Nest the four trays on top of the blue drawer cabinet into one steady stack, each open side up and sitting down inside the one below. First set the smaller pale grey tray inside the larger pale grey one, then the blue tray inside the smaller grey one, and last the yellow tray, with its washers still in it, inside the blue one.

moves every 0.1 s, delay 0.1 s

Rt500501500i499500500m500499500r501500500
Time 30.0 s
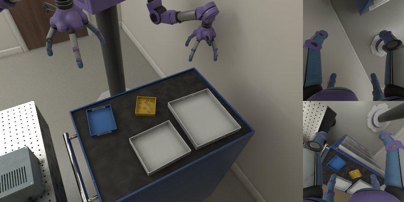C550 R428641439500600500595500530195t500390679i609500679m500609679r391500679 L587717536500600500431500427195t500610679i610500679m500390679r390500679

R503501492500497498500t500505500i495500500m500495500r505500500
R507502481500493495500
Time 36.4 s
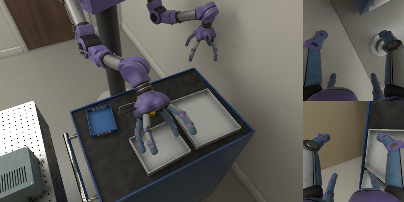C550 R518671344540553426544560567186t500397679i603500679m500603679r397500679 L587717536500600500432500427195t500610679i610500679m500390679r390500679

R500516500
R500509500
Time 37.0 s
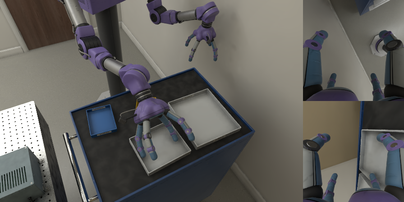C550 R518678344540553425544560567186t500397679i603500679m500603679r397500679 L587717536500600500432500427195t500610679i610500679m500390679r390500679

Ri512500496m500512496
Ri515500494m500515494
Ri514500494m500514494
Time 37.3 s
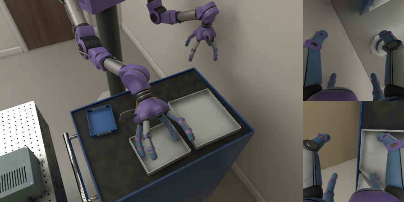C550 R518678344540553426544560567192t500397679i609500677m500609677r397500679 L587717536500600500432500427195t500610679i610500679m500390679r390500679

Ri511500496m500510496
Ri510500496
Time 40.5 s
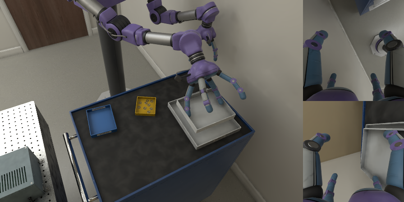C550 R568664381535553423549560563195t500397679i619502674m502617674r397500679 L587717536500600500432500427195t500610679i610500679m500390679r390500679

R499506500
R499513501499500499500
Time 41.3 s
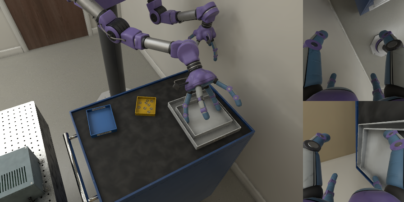C550 R568676381536552422549560563195t500397679i619502674m502617674r397500679 L587717536500600500432500427195t500610679i610500679m500390679r390500679

hold
hold
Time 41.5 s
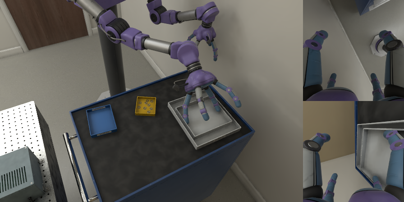C550 R568676381536552422549560563195t500397679i618502674m502617674r397500679 L587717536500600500432500427195t500610679i610500679m500390679r390500679

R500501500t500499501i485498507m498486506r503500501
R500501500499500500500t500507503i473498510m498474509r516500504
Rt500518504i460499510m499461510r530500504
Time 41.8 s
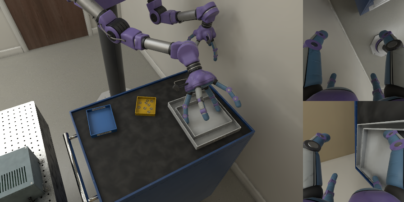C550 R568676381536552422549560563195t500397680i613500677m500612677r399500680 L587717536500600500432500427195t500610679i610500679m500390679r390500679

R500499500t500527503i452500505m500453505r543500501
R500495500t500492497i510500496m500510496r484500496
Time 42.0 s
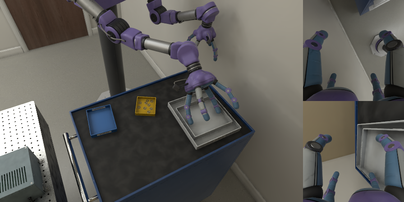C550 R568676381536551422549561562143t500415683i578500684m500578685r427500683 L587717536500600500432500427195t500610679i610500679m500390679r390500679

R499491501r470500496
R499484502
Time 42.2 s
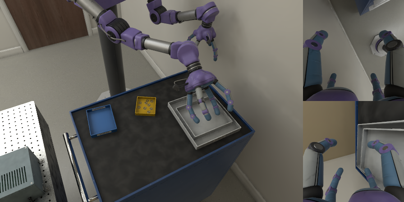C550 R568674381536551422549561562170t500403681i593500682m500593682r408500682 L587717536500600500432500427195t500610679i610500679m500390679r390500679

R498479504i510500497
R497478506
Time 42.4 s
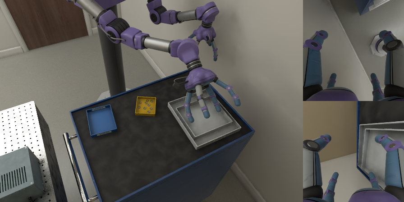C550 R567671381536551422549561562183t500398679i601500679m500601680r399500680 L587717536500600500432500427195t500610679i610500679m500390679r390500679

R497482507
R498490505
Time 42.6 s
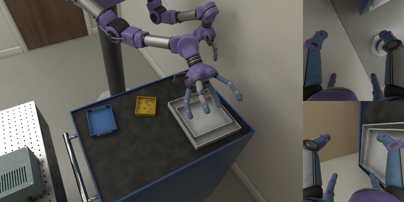C550 R566665383536551422549561562185t500398679i603500679m500602679r398500679 L587717536500600500432500427195t500610679i610500679m500390679r390500679

hold
hold
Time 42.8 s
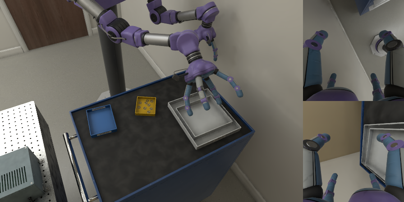C550 R566665384536551422549561562186t500397679i603500679m500602679r397500679 L587717536500600500432500427195t500610679i610500679m500390679r390500679

hold
R490499499501500500500t500507500i494500500m500494500r505500500
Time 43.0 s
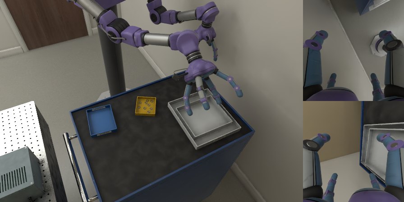C550 R566665384536551422549561562186t500397679i603500679m500603679r398500679 L587717536500600500432500427195t500610679i610500679m500390679r390500679

R477499499t500513500i488500500m500488500r511500500
R464498498501501500500i488500500m500488500r511500500
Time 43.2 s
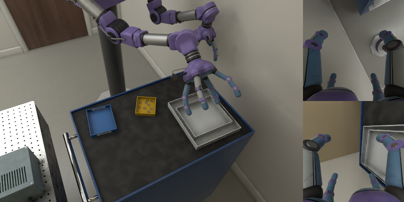C550 R560664384536552422549560563167t500407679i594500679m500594679r406500679 L587717536500600500432500427195t500610679i610500679m500390679r390500679

R455498497t500507500i490500500m500490500r511500500
R450497497501502501500t500504500i495500500m500495500r504500500
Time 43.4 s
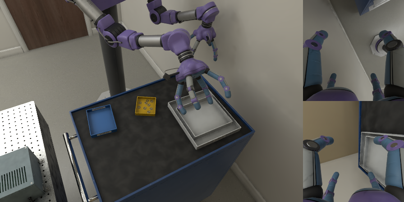C550 R549664383535552422550560563157t500411679i588500679m500588679r411500679 L587717536500600500432500427195t500610679i610500679m500390679r390500679

R449498497t500504500i497500500m500496500r504500500
R450498497501502501500t500497500i494500500m500494500r506500500
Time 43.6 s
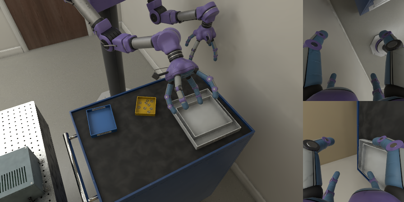C550 R541663383534553422550560563154t500413679i587500679m500587679r412500679 L587717536500600500432500427195t500610679i610500679m500390679r390500679

R449499497501502501500t500507501i479500500m500479500r521500500
R449499497501502501500t500501500i496500500m500496500r503500500
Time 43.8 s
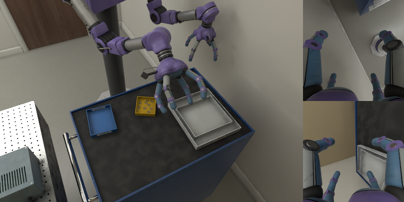C550 R527663383533554422551559562140t500416680i575500679m500575679r424500679 L587717536500600499432500427195t500610679i610500679m500390679r390500679

R450500497502502501500i506500500m500507500r494500500
R450501496502502501500
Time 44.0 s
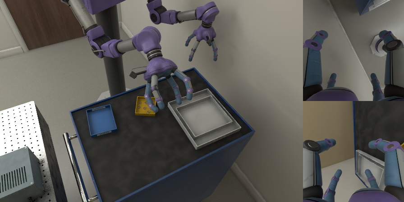C550 R519663383532554422551559562145t500415679i579500679m500579679r420500680 L587717536500600499432500427195t500610679i610500679m500390679r390500679

R449501496501502501500
R449501497501502501500
